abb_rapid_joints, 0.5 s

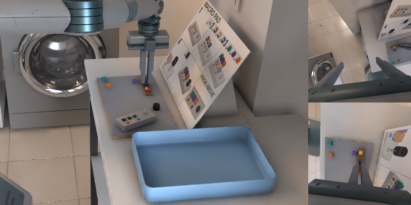R joints 95 8 -106 69 -80 77 -37, 700 1 45, 0 0 -100, 99 10 0, 9. L joints 103 41 -90 79 98 -100 39, 690 312 230, 0 0 -100, 0 -100 0, 128. Torso joints 637. Camera 539 -1495 868, 11 85 -52, 99 -10 5
T_ROB_R: MoveAbsJ [94.6,7.8,-106.5,68.8,-80.0,76.9,-36.8], vmax, fine, tool0;
T_ROB_R: g_MoveTo 8.9;
T_ROB_L: MoveAbsJ [103.1,40.7,-90.3,79.2,98.1,-99.8,39.1], vmax, fine, tool0;
T_ROB_L: g_MoveTo 128.0;
Set_torso [637.3];

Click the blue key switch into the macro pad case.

T_ROB_R: MoveAbsJ [94.2,7.8,-106.6,68.6,-80.3,76.7,-36.9], vmax, fine, tool0;
T_ROB_R: g_MoveTo 9.4;
T_ROB_L: MoveAbsJ [103.0,40.7,-90.4,79.1,98.1,-99.8,39.0], vmax, fine, tool0;
